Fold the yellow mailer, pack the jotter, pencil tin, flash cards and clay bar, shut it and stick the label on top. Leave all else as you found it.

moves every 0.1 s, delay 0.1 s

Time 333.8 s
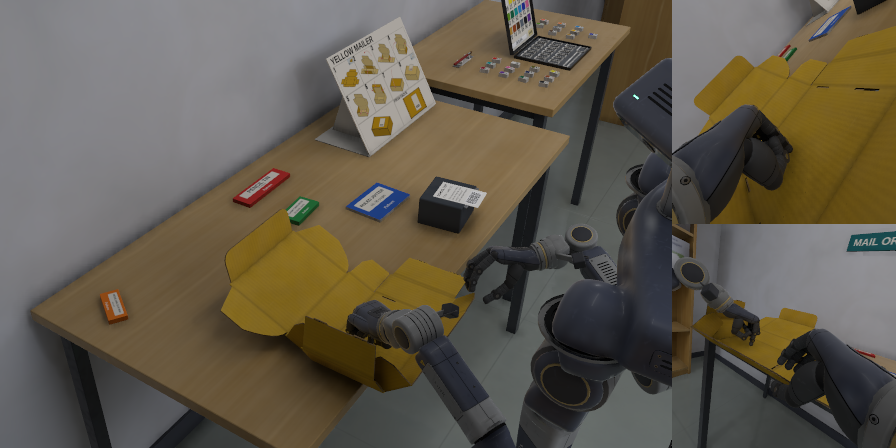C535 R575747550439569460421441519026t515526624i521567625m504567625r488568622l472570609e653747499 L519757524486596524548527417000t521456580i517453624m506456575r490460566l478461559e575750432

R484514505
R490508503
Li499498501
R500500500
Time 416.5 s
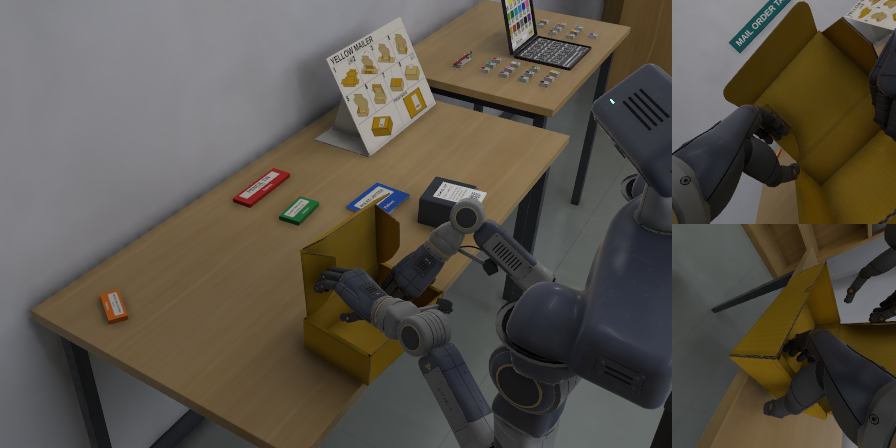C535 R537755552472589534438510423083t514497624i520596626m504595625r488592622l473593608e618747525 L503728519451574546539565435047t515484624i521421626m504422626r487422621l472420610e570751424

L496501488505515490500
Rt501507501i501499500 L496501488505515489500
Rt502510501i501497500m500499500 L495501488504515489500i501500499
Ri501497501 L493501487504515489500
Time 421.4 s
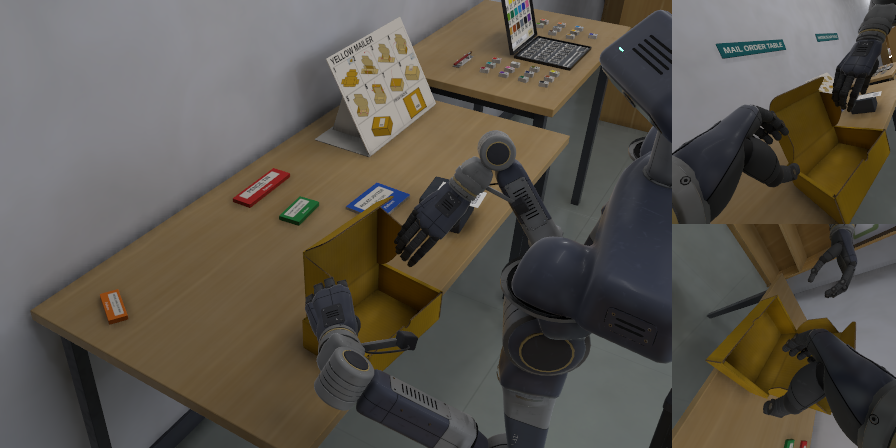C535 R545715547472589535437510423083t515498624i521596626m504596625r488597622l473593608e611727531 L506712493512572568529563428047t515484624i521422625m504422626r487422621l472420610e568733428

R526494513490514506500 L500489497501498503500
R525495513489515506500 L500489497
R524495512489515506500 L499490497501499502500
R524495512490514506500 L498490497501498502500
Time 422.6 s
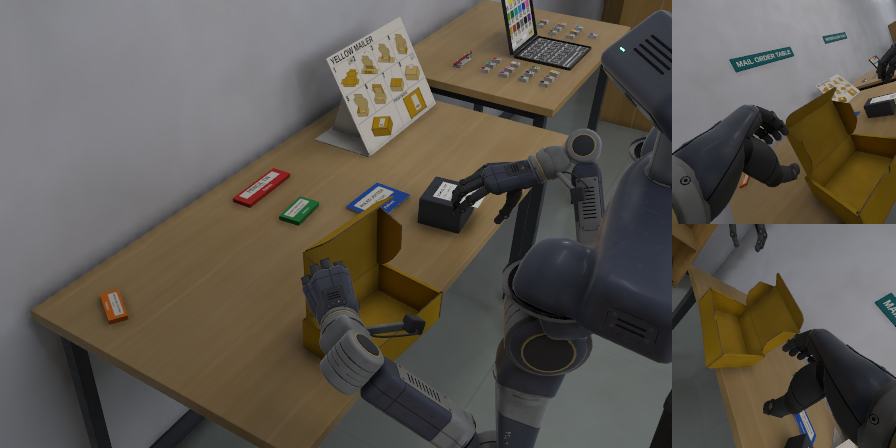C535 R574705564458590514410461482083t515498624i521596626m504596625r488597622l473593608e624731523 L503699491500572570528567431047t515484624i521422625m504422626r487422621l472420610e562733429

R514472524496513512500 L498490502500497502500
R513472524496513512500 L498490502499497502500
R513472524496513513500 L498490502499497502500
R513472523496514513500 L498490503499498502500
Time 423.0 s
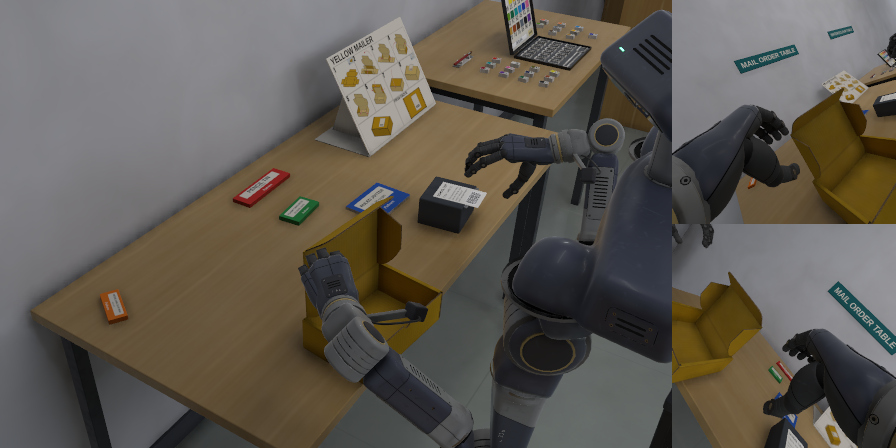C535 R579693576445582517417444503083t515498624i521596626m504596625r488597622l473593608e622729531 L502695492495572569529567432047t515484624i521422625m504422626r487422621l472420610e559733430

R513472523496514512500 L498490503499498502500
R512473522496512511500 L498490502499497502500
R508484513497507507500
L500498499
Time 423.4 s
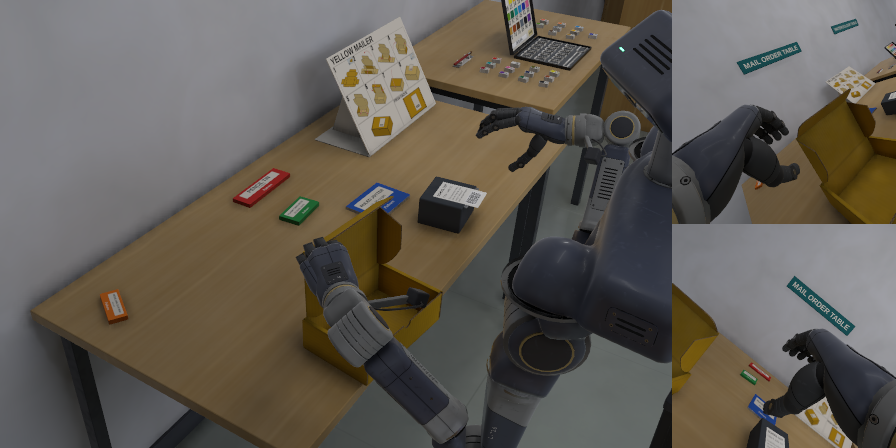C535 R584680586435572524432431523083t515498624i521596626m504596625r488597622l473593608e620727537 L500691493490573567530567432047t515484624i521422625m504422626r487422621l472420610e555732431

R501499499
hold
hold
hold
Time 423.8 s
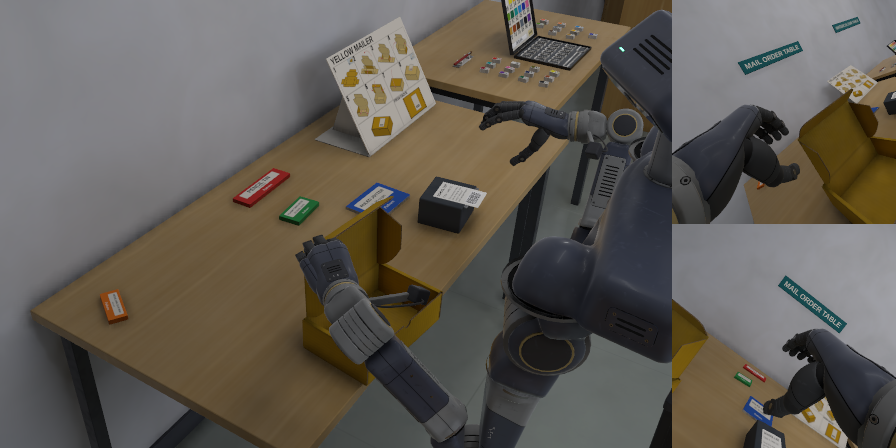C535 R585679588434571524433430525083t515498624i521596626m504596625r488597622l473593608e620727538 L500690493489573567530567432047t515484624i521422625m504422626r487422621l472420610e555732431

hold
L501499498
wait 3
Lt500502500i500497500
Lt500514501i500484499m500491500r500496500l500499500
Lt500533496i500469494m499477497r500482499l499490498
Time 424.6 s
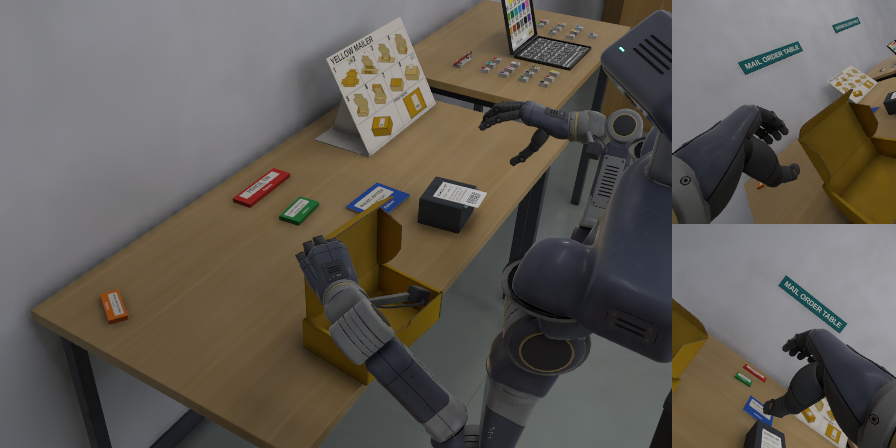C535 R585679588434571524433430525083t515498624i521596626m504596625r488597622l473593608e620727538 L500690493489573567530567432049t515485624i522420625m504422626r487422621l472420610e555732431

Lt500544486i499461487m500459489r500467494l499477492
Lt500536482i499467484m500462486r500460487l497465482
Lt499521485i500479487r500470488l498470481
Lt500508492m500486491l500483486
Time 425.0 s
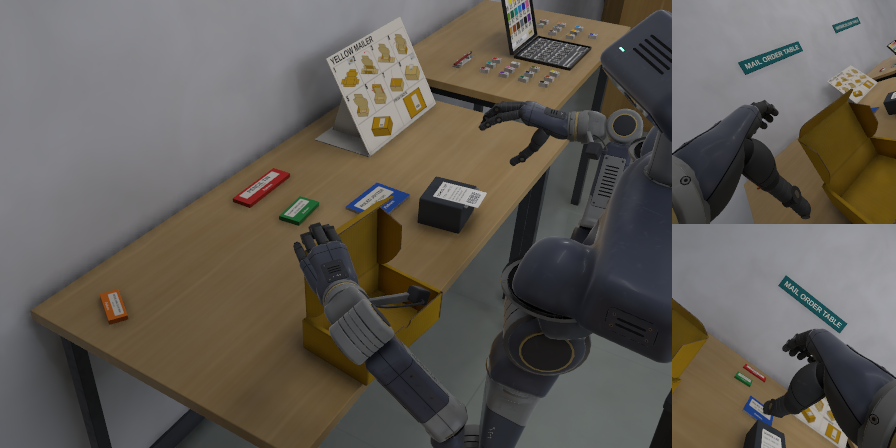C535 R585679588434571524433430525083t515498624i521596626m504596625r488597622l473593608e620727538 L500690493489573567530567432096t515531611i521377611m504379614r487383613l470389597e555732431

Lr500490494l500491491
Ll500495494
B500498500
B501494501
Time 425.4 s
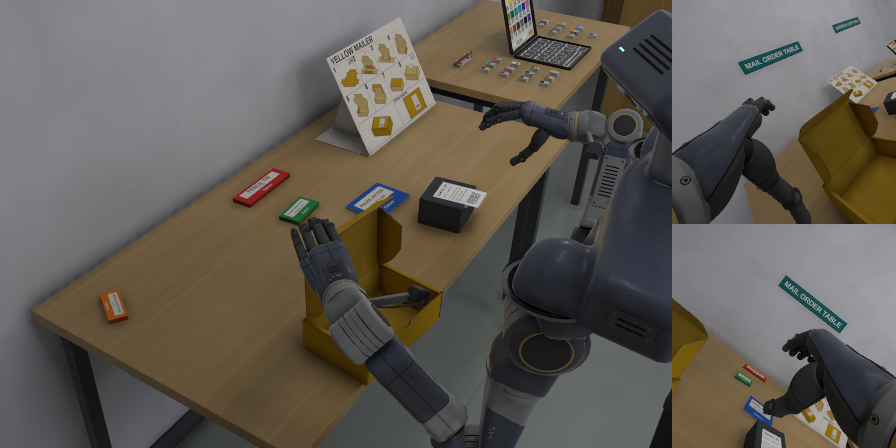C535 R585679588434571524433430525083t515498624i521596626m504596625r488597622l473593608e620727538 L500690493489573567530567432096t515536606i521371607m504370608r487369605l470376585e555732431

Lr500500499l500499499 B501487502
B502480502
B503474502
B503468503
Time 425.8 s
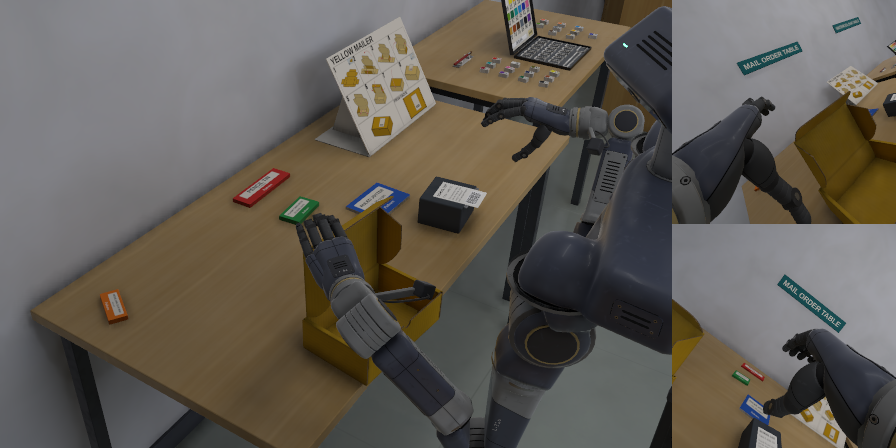C535 R587679593434571524433430524083t515498624i521596626m504596625r488597622l473593608e623727542 L503690497489573567530567432096t515536606i521371607m504369608r487369604l469375583e558732435

B504461504
B505456505
B505451505
B505447505
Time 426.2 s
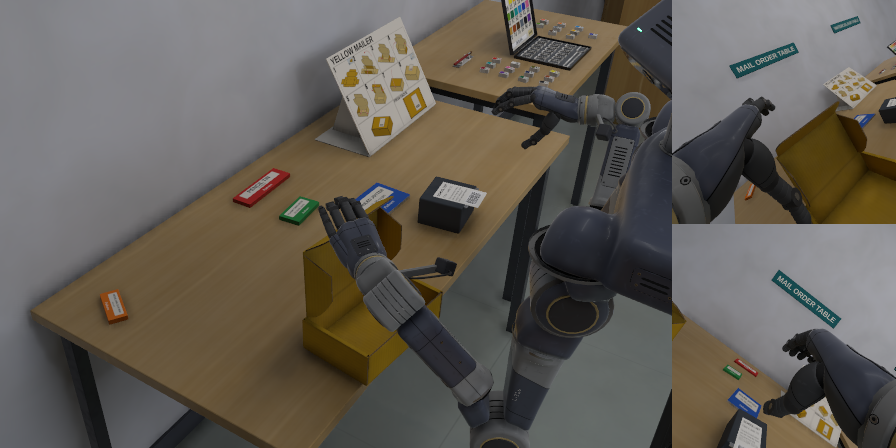C535 R595679608434571523433430524083t515498624i521596626m504596625r488597622l473593608e631727556 L512690511488573567531567432096t515536606i521371607m504369608r487369604l469375583e567732448

B506443506
B507440507
B507437507
B507434507
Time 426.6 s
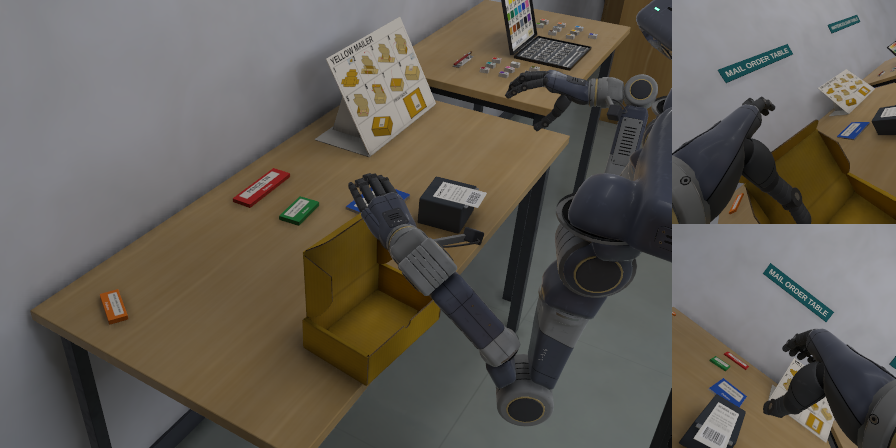C535 R607679629433571522433430522083t515498624i521596626m504596625r488597622l473593608e642727578 L526690531487573567533567433096t515536606i521371607m504369608r487369604l469375583e581732469

B507432507
B507432507
B508432507
B508432507
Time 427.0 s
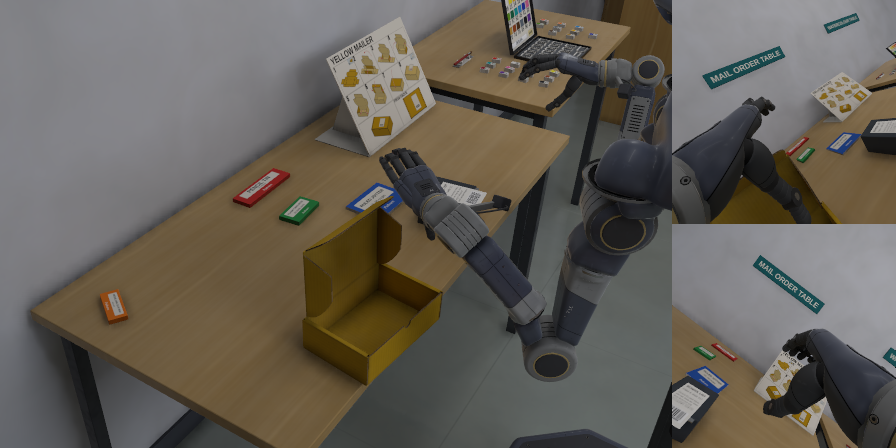C535 R619679655433571520432430521083t515498624i521596626m504596625r488597622l473593608e656727604 L541690556485573566534567434096t515536606i521371607m504369608r487369604l469375583e597732493

B507432507
B507434507
B507437506
B506440506
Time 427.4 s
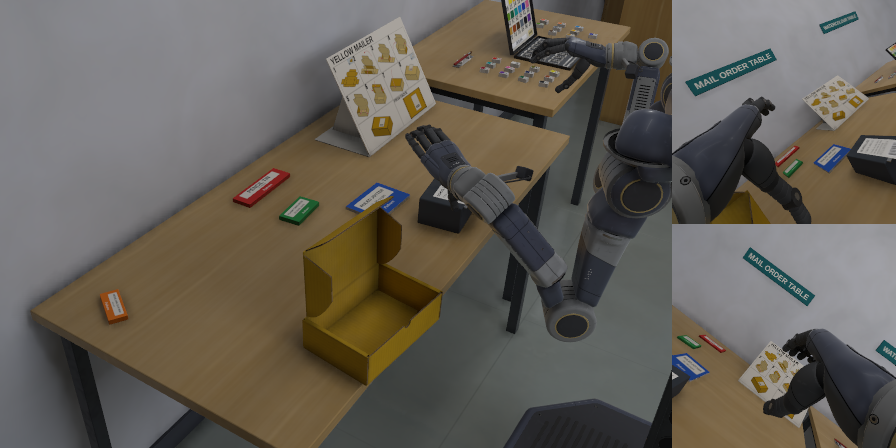C535 R631679681432571519432430519083t515498624i521596626m504596625r488597622l473593608e669727631 L554690580484573566535567434096t515536606i521371607m504369608r487369604l469375583e612732519

B505444506
B505448506
B505452505
B505457504
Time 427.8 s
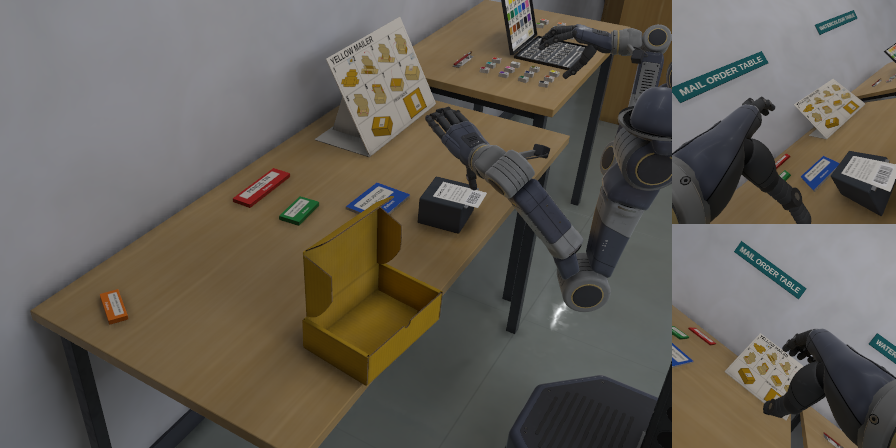C535 R640679702432571518431430518083t515498624i521596626m504596625r488597622l473593608e679727653 L566690599483573566537567435096t515536606i521371607m504369608r487369604l469375583e625732540

B504463504
B504469503
B503475503
B502482502
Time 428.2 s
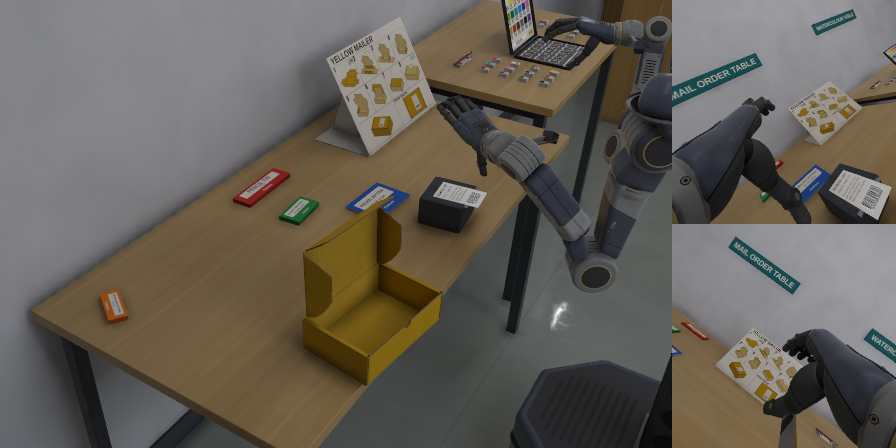C535 R646679716432571517431430518083t515498624i521596626m504596625r488597622l473593608e686727668 L572690612482574565537567435096t515536606i521371607m504369608r487369604l469375583e633732555

B501488501
hold
hold
hold
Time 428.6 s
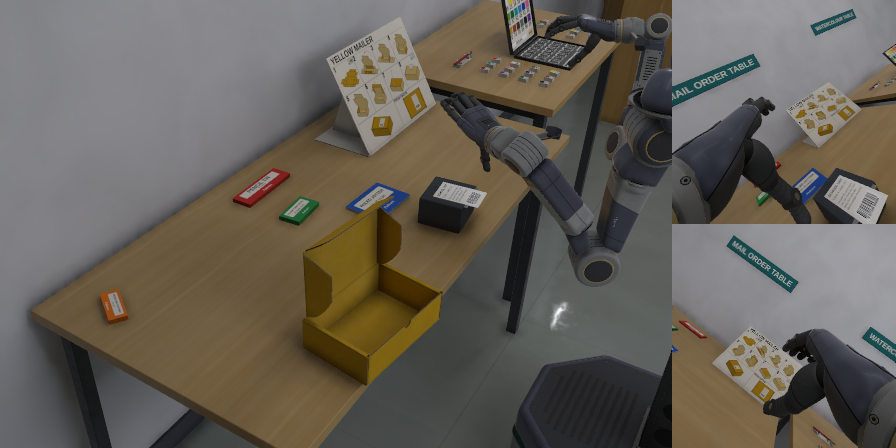C535 R648679720432571517431430517083t515498624i521596626m504596625r488597622l473593608e688727674 L574690616482574565537567435096t515536606i521371607m504369608r487369604l469375583e635732560

hold
hold
hold
L490514513495496499500t500495505i500506506m500507506r500507506l502506507
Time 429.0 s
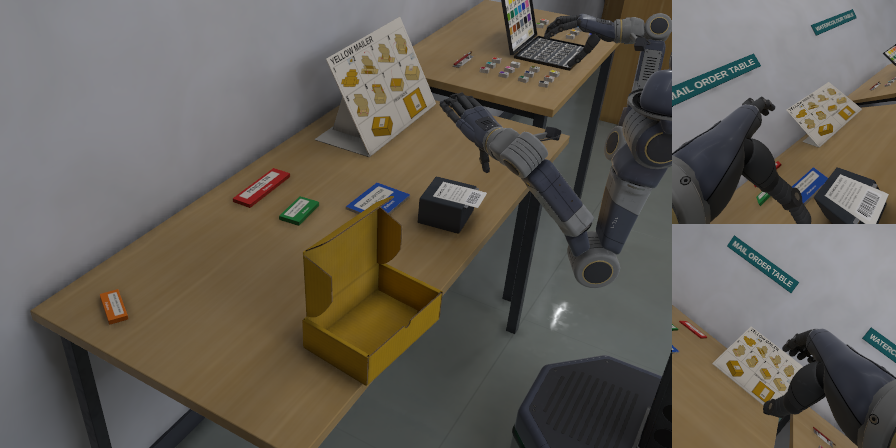C535 R647679719432571517431430517083t515498624i521596626m504596625r488597622l473593608e688727673 L574690615482573565537567436096t515536606i521371607m504369608r487369604l469375583e635732560

L478528525489491498500t500490509i500507507l502505506
L474533530487490497500t500493505i500503502m500502500r500505504
L473532531487489498500t500501499i500502502m500502502r500502502l501502502
L474532531487489498500t500501500i500504504m500504504r500504504l501504504
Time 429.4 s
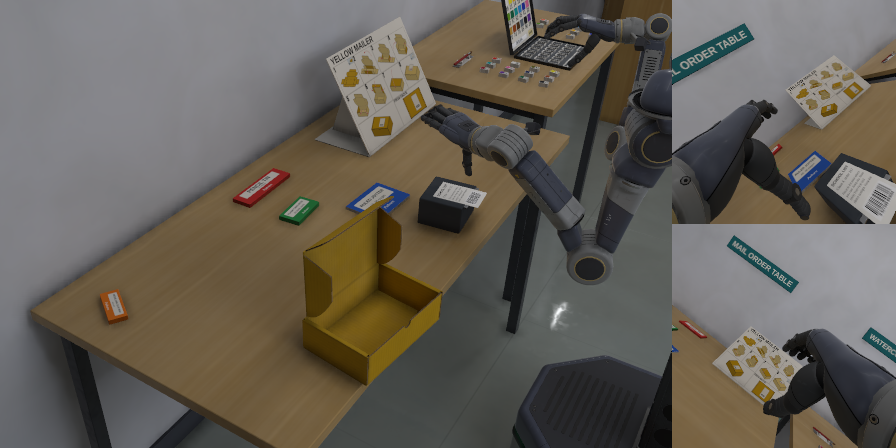C535 R647679719432571517431430517083t515498624i521596626m504596625r488597622l473593608e688727673 L564702625478583551548554431096t515528613i521376612m504375612r487376610l471380589e634732561

L474532530488489497500t500500501i500504503m500503504
L472531528488490496500t500497502i500505503m500505504r500504503
L471529526488491494500t500497502l500501501
L470528526488491493500
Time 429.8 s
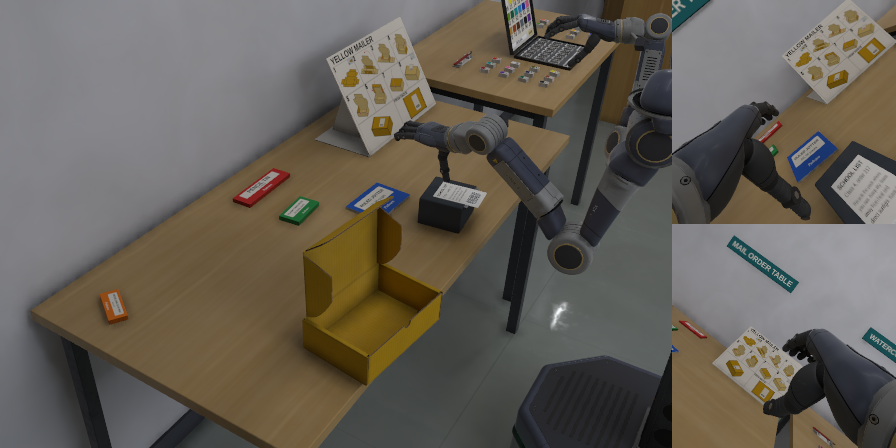C535 R647679719432571517431430517083t515498624i521596626m504596625r488597622l473593608e688727673 L552717638478593530562537431096t515528613i521381616m504379617r487380614l472383593e626729566

L470528526489490493500t500498501
L470527525489490493500t500498501m500501500
L470527525488491493500t500487505i500508503m500505501
L470528526488491493500t500499500i500500501m500500499
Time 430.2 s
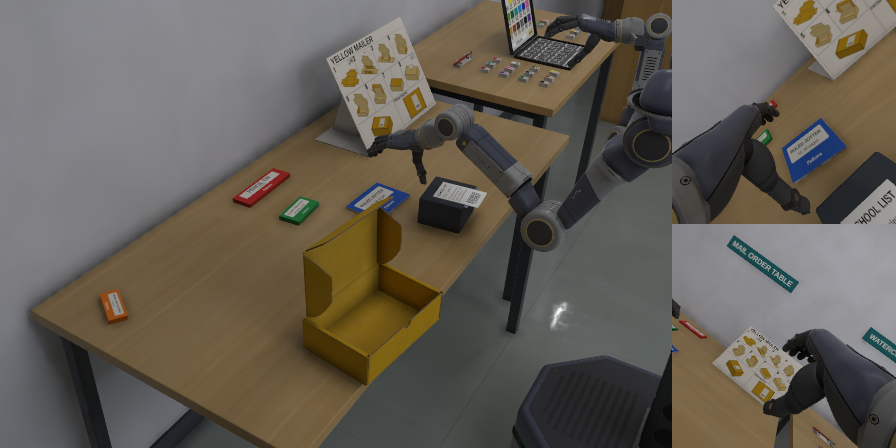C535 R647679719432571517431430517083t515498624i521596626m504596625r488597622l473593608e688727673 L538730648487599511575517436096t515525616i521382616m504382618r487380614l472384593e614722576

L472526524490491494500t500502499i500498499m500498499
L483515514494494497500
L495504503498498499500m500499500
hold
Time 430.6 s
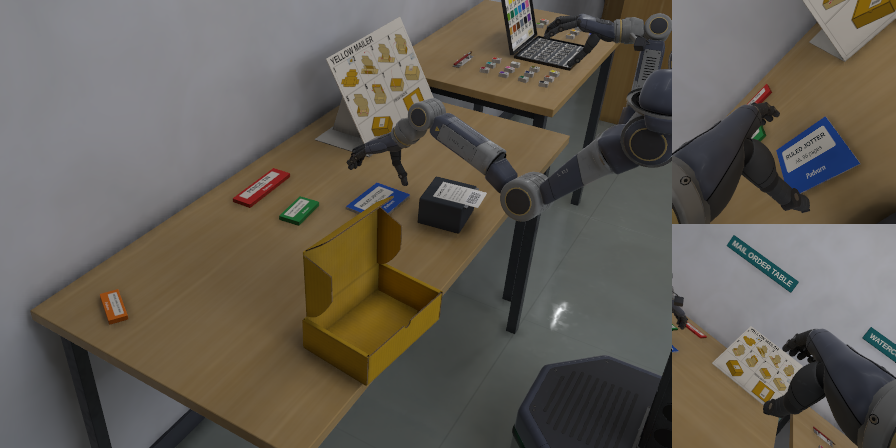C535 R647679719432571517431430517083t515498624i521596626m504596625r488597622l473593608e688727673 L529739656495600497582503442096t515524616i521382616m504381617r487380614l472384593e604711587

hold
hold
L500500500
L500509500
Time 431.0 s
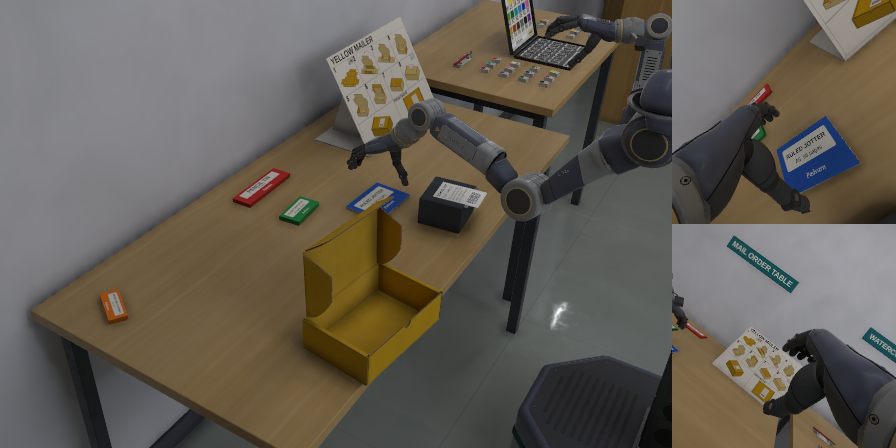C535 R647679719432571517431430517083t515498624i521596626m504596625r488597622l473593608e688727673 L529739655495600497582503442096t515524616i521382616m504381617r487380614l472384593e604711587

L501523500
L501532499
L501532499
L500527500
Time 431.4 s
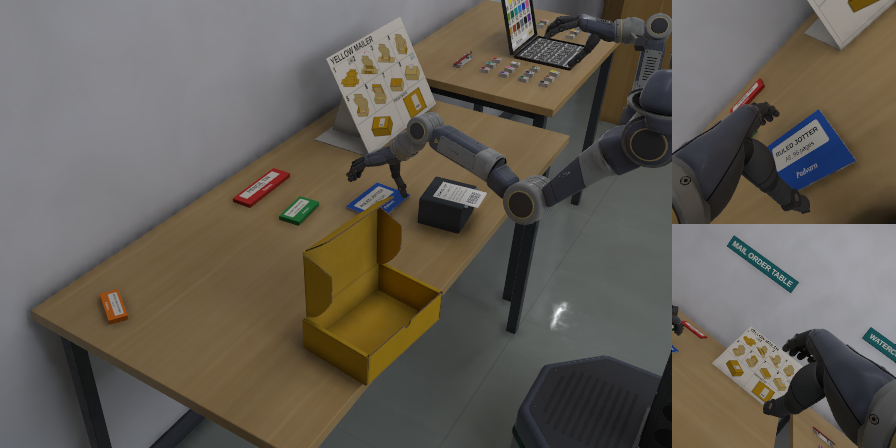C535 R647679719432571517431430517083t515498624i521596626m504596625r488597622l473593608e688727673 L529750656495600497582503442096t515524616i521382616m504381617r487380614l472384593e606713586

L501521499
L501513499
hold
hold
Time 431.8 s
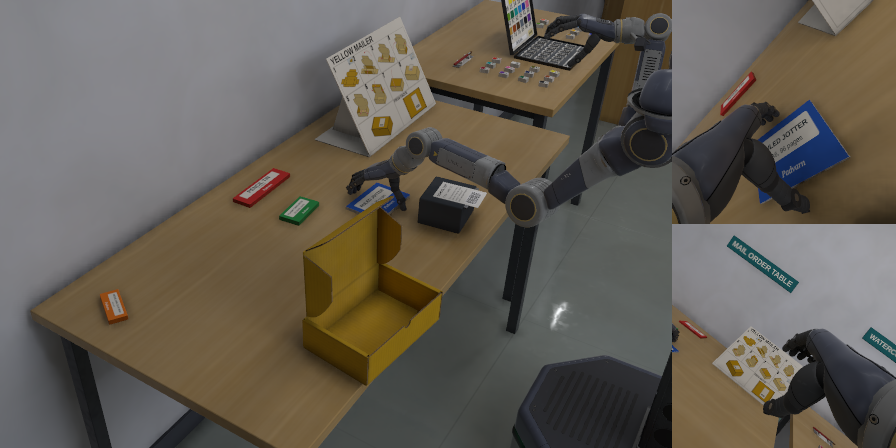C535 R647679719432571517431430517083t515498624i521596626m504596625r488597622l473593608e688727673 L529758656495600497582503442096t515524616i521382616m504381617r487380614l472384593e607714586

hold
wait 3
L500498498
hold
hold
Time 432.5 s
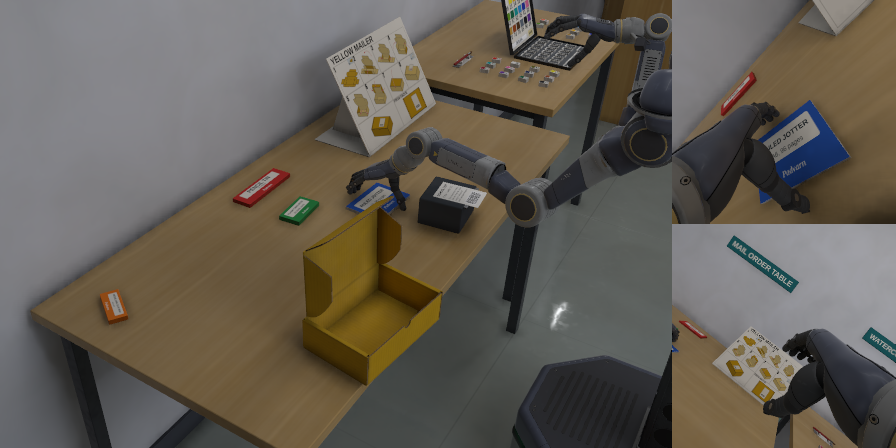C535 R647679719432571517431430517083t515498624i521596626m504596625r488597622l473593608e688727673 L529757656494600497582503442096t515524616i521382616m504381617r487380614l472384593e607714586

hold
Lt500496503i500503503m500504504r500505504l500505504
Lm500504503
Li500504503m500505503r500506504l500505504
Lt500498501i500507504m500506503r500507504l500505504
Lt500498501i500507504m500505503r500507503l500505504
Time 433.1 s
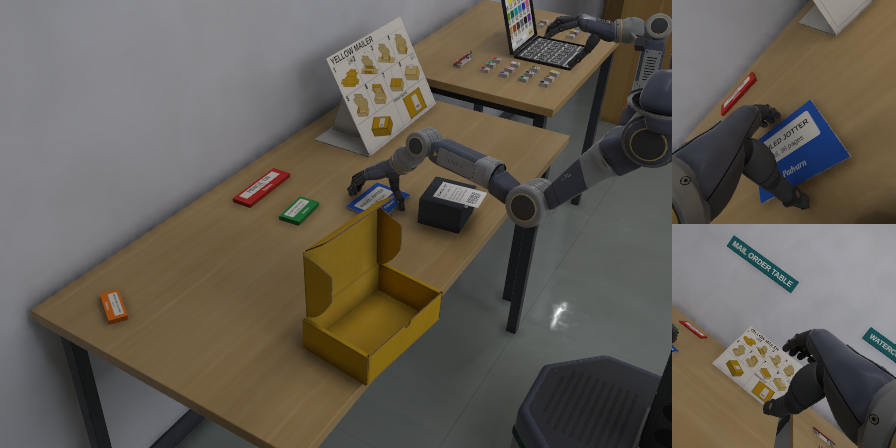C535 R647679719432571517431430517083t515498624i521596626m504596625r488597622l473593608e688727673 L529758656495600497582503442096t515521618i521385619m504385620r487385618l472389597e607714586

Lt500498501i500506503m500505503r500507503l500504503
Lt500498501i500506503m500505503r500506501l500506504
Lt500495503i500505503m500505502r500505501l500505503
Lm500505501r500505500
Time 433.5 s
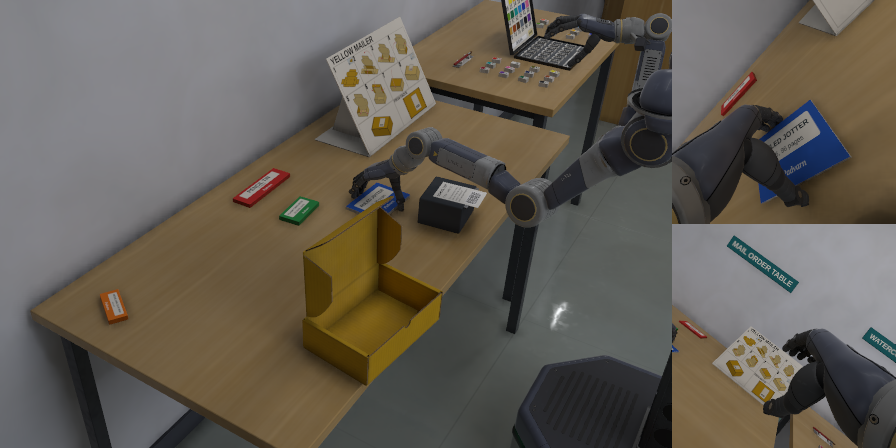C535 R647679719432571517431430517083t515498624i521596626m504596625r488597622l473593608e688727673 L529757656495600497582503442096t515518620i521392623m504392624r488394622l472395602e607714586

Lt500495502i500505501m500505500r500505500l500503502
Lt500494502i500499500m500505500r500505500l500501500
Lt500499500m500505500r500505500l500501501
Lt500496501i500501500m500501500r500502500l500502501
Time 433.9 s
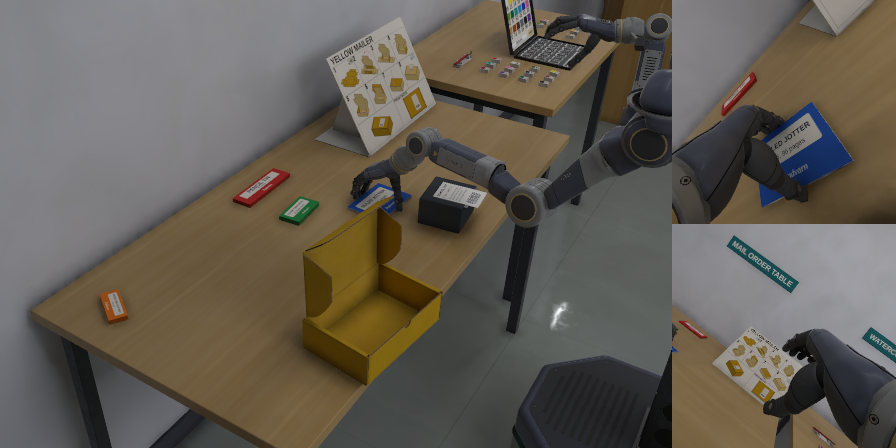C535 R647679719432571517431430517083t515498624i521596626m504596625r488597622l473593608e688727673 L529757656494600498582503442096t515515622i521397625m504397625r488400622l472400605e607714586

Lt500487503i500507502m500503500r500501500
Lt500477505i500510503m500506501r500499500
Lt500474505i500510503m500507501r500500501
L500501499t500474505i500511503m500511501r500501500
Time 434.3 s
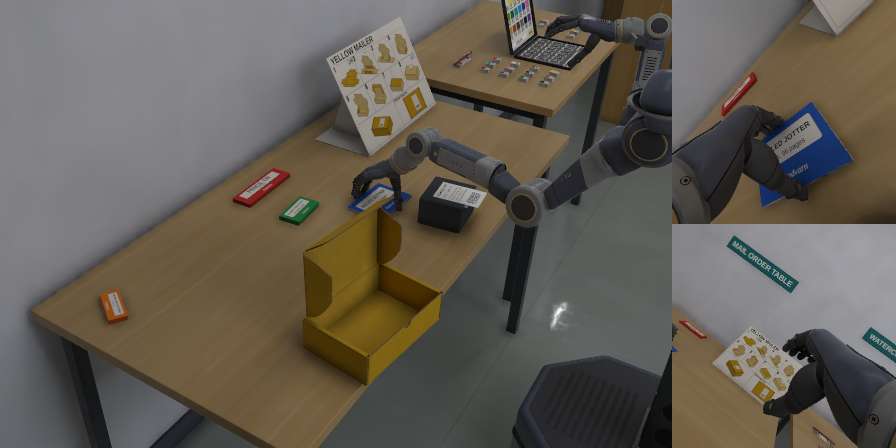C535 R647679719432571517431430517083t515498624i521596626m504596625r488597622l473593608e688727673 L529757656494600497582503442096t515513622i521398625m504398625r488401621l472401605e607714585

L500504499t500472505i500515502m500512500r500506500l500504502
hold
L501504499r500503500
hold
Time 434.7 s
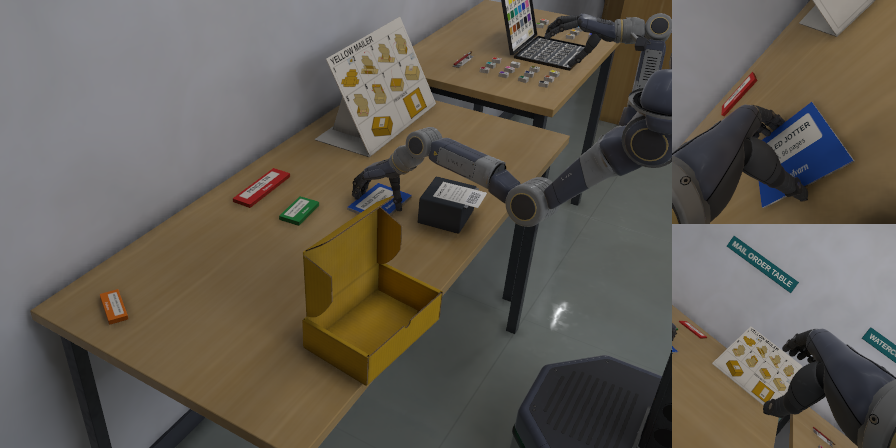C535 R648679719432571517431430517083t515498624i521596626m504596625r488597622l473593608e688727673 L528757656494600497582503442096t515514622i521399625m504399625r488404621l472405607e607714586

hold
Lm500510500r500495500l500494497
Lr500490498l500496498
Ll500496498
Lr500490498l499497498
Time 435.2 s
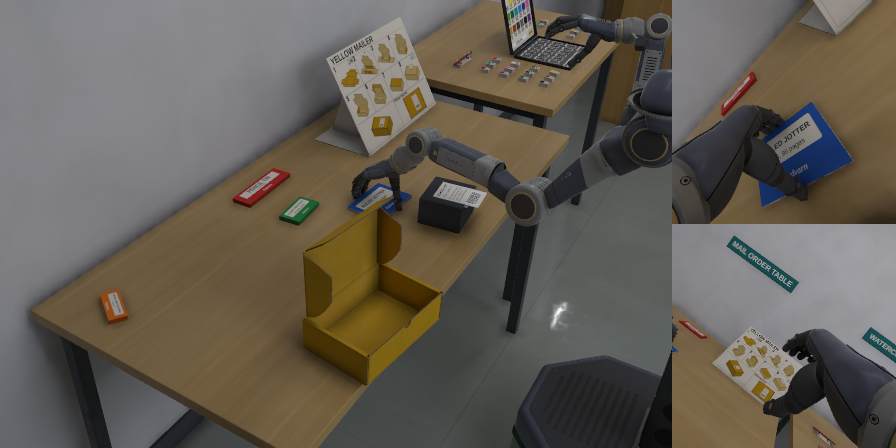C535 R648679719432571517431430517083t515498624i521596626m504596625r488597622l473593608e688727673 L529757656495600497582503442096t515513623i521399625m504399625r487398620l473403606e607713586

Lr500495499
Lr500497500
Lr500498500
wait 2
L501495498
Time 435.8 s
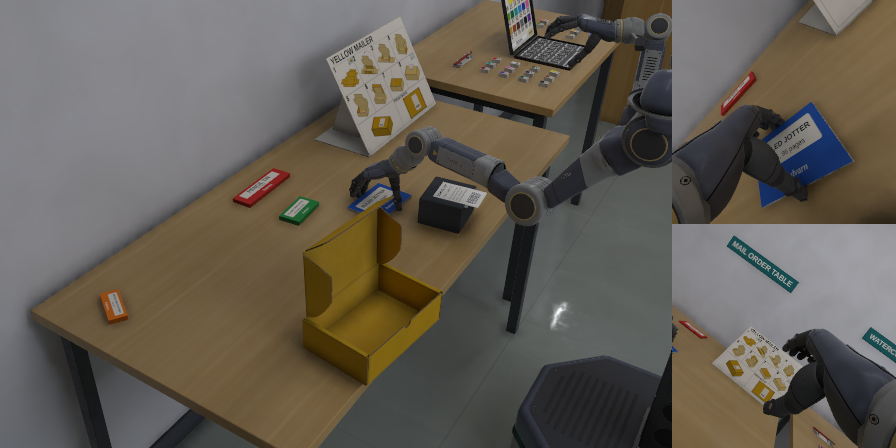C535 R648679719432571517431430517083t515498624i521596626m504596625r488597622l473593608e688727673 L529757656495600497582502442096t514514623i521399625m504399625r487389619l472403606e607713586

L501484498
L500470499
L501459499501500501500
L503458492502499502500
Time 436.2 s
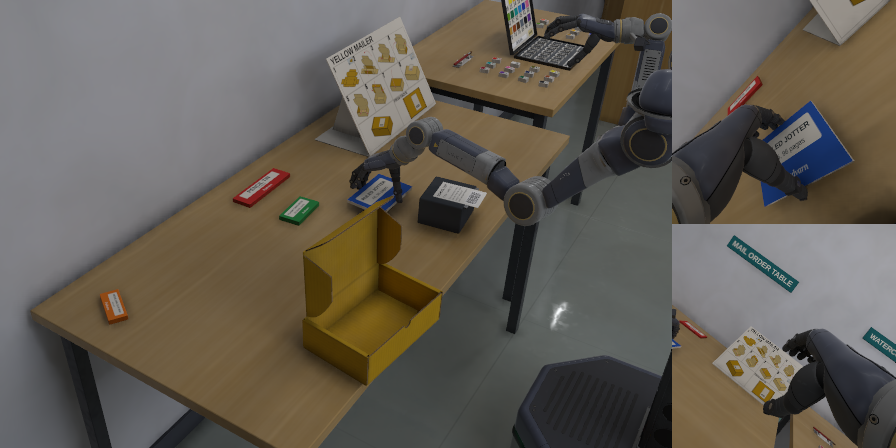C535 R647679719432571517431430517083t515498624i521596626m504596625r488597622l473593608e688727673 L528748656494600497582503442087t515505625i521403626m504402625r487389619l472403606e606713586

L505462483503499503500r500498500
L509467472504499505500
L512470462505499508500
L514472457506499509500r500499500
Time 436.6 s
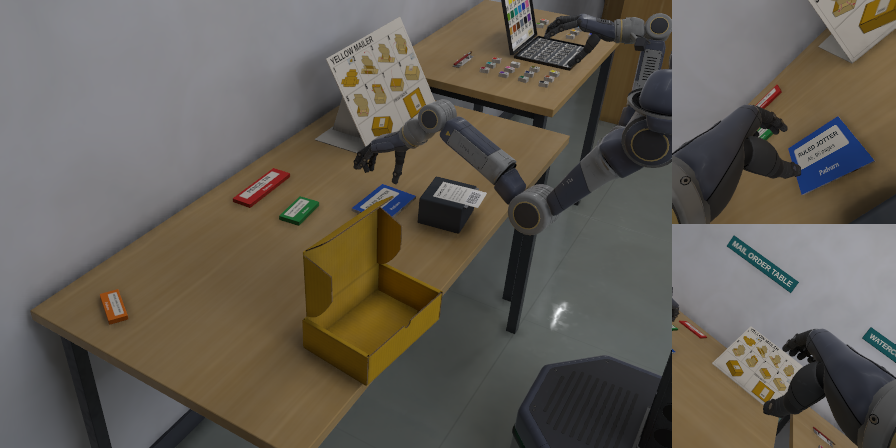C535 R647679719432571517431430517083t515498624i521596626m504596625r488597622l473593608e688727673 L531732647487599503582512444059t515485628i521412627m504409625r487387619l472403606e608716582

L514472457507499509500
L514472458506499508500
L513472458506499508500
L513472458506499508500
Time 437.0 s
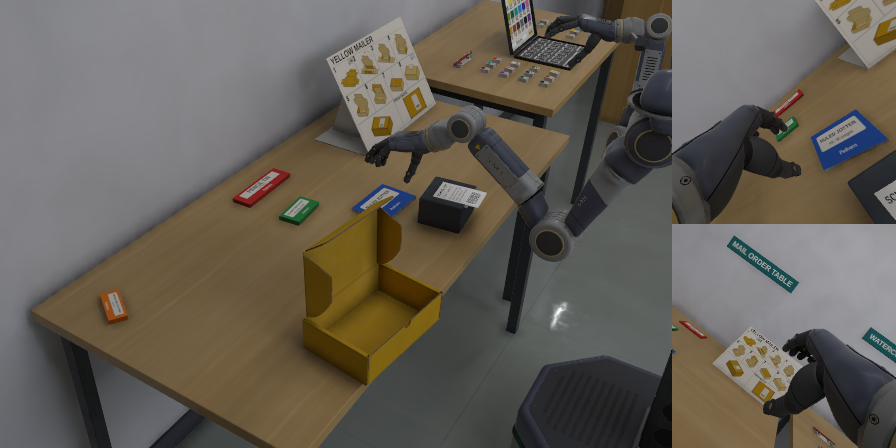C535 R647679719432571517431430517083t515498624i521596626m504596625r488597622l473593608e688727673 L537719629474596512580529447059t515485628i521413627m504409625r487386619l472403606e618725571

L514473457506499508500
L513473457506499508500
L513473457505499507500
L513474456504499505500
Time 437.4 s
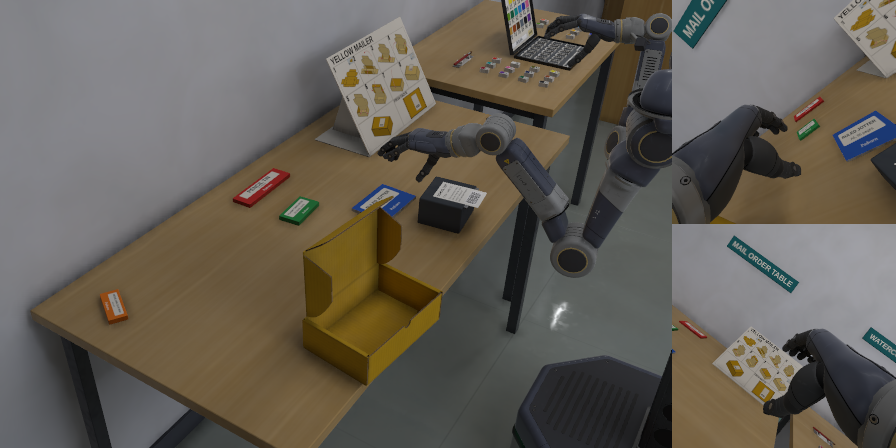C535 R647679719432571517431430517083t515498624i521596626m504596625r488597622l473593608e688727673 L543707610461590520576544452059t515485628i521413627m504409625r487386619l472403606e627730564

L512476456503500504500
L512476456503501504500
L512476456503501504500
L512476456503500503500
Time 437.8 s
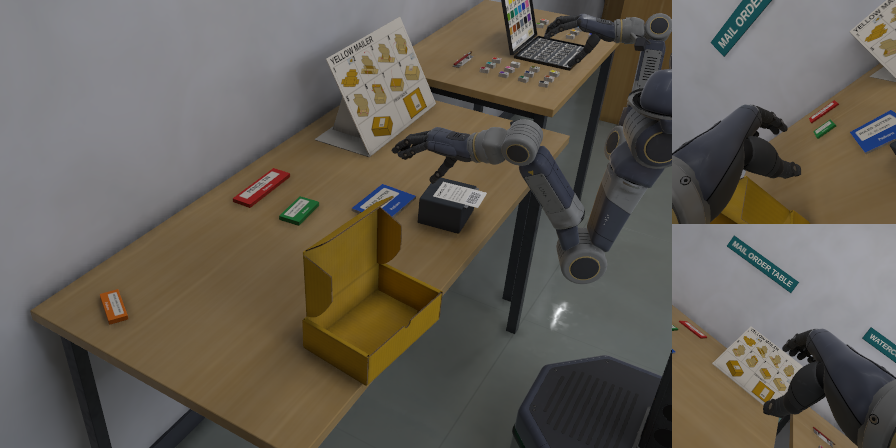C535 R647679719432571517431430517083t515498624i521596626m504596625r488597622l473593608e688727673 L548696591455586525572552454059t515485628i521413627m504409625r487386619l472403606e629731561

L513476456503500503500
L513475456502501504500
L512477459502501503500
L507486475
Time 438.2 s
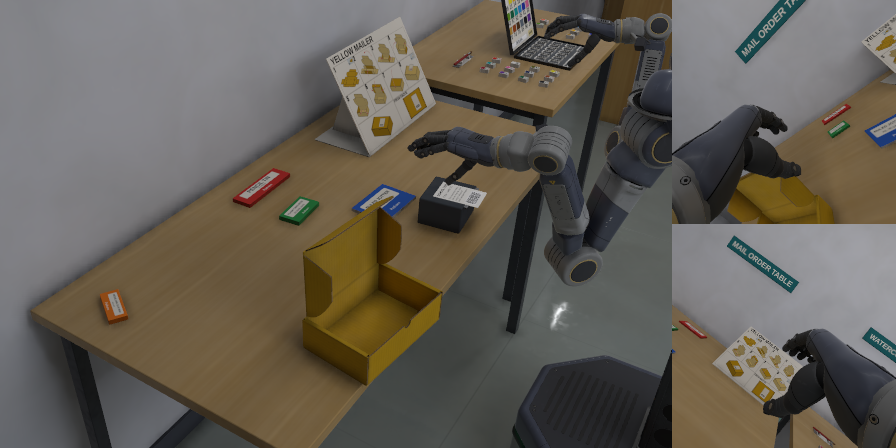C535 R647679719432571517431430517083t515498624i521596626m504596625r488597622l473593608e688727673 L554685572450582528569557456059t515485628i521413627m504409625r487387619l472403606e623729557

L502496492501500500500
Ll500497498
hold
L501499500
